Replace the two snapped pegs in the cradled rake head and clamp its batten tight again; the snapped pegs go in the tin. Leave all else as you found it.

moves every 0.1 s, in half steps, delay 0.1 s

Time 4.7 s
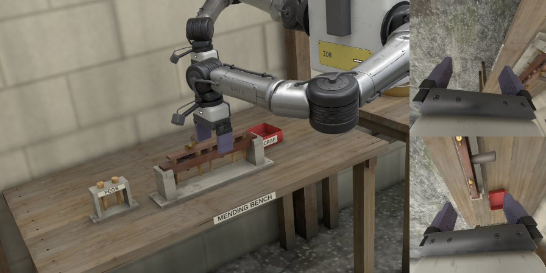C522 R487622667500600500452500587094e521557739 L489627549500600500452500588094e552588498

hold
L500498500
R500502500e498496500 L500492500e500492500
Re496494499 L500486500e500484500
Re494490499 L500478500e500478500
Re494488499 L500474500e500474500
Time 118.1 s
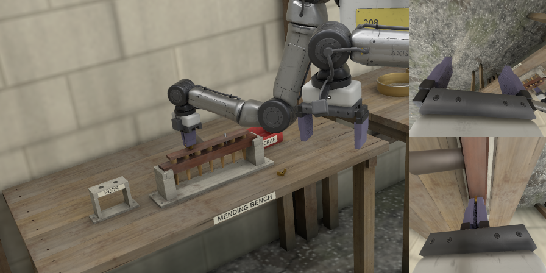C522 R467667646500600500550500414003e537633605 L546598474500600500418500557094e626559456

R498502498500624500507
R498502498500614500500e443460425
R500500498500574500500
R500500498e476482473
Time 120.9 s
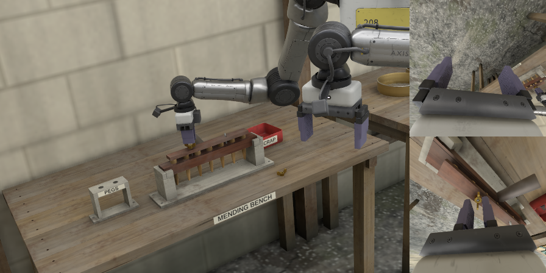C522 R467664645501600500501500600020e548627648 L546598474500600500418500557094e626559456

R498500502500376500500
R500498502500376502500
R500498500498376500500
R500500500498376500500e483448553
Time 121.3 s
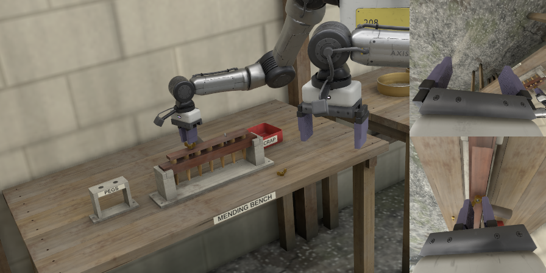C522 R467664645500600501423499564020e546617664 L546598474500600500418500557094e626559456

R498500500498378500500
R500500500498380500500
R500498500500380500500e481456533
R500498500500378500500
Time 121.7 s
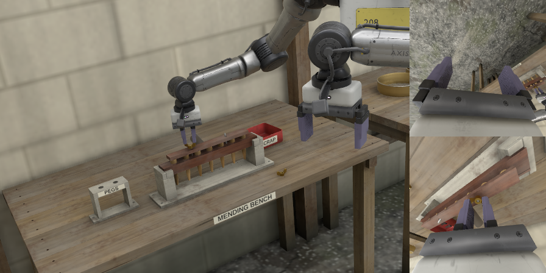C522 R467664646500600500402500482020e542605674 L546598474500600500418500557094e626559456

R502500500500380500500
R500508502500396500500e479460521
R498516500498418500480
R500518498498452500500
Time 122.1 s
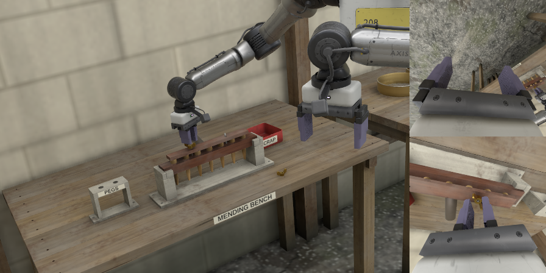C522 R466665646500600500443500418020e537596680 L546598474500600500418500557094e626559456

R500510500
R500504502500498500500
hold
hold
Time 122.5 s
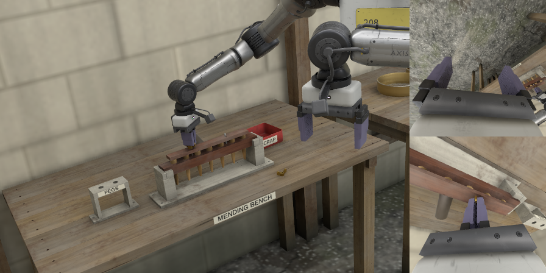C522 R466667645500600500456500410004e536595680 L546598474500600500418500557094e626559456

hold
hold
R502502500500550500500
R500502500500600500500
R502502500500624500500e530558467
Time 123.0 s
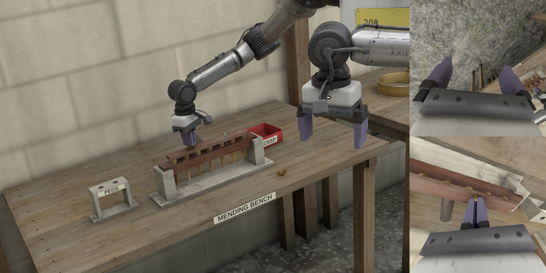C522 R466667646500600500437500422003e537596680 L546598474500600500418500557094e626559456

R500502500500626500500
R500502498500626500500
R500502498500626500500e525560450
R500502498500628500500
